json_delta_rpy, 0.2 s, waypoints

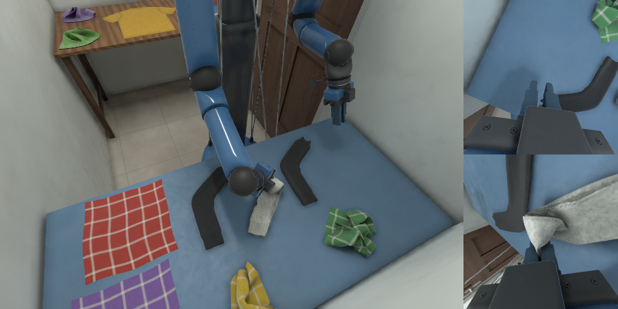R 400 -96 789, -30 60 -74, 33 -67 -67, 9. L 338 198 898, 40 12 -91, 29 -96 0, 14. Base. Camera 718 -380 1444, -55 25 -79, 39 92 2

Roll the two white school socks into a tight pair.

{"right": {"position": {"x": 0.3, "y": 0.9, "z": -2.0}, "rotation": {"roll": 1.5, "pitch": 0.7, "yaw": 1.0}, "grip": 0.07}, "left": {"position": {"x": 0.1, "y": 0.0, "z": 0.0}}, "base": {"forward": 0.0, "left": -0.1, "turn_left": 0.0}}
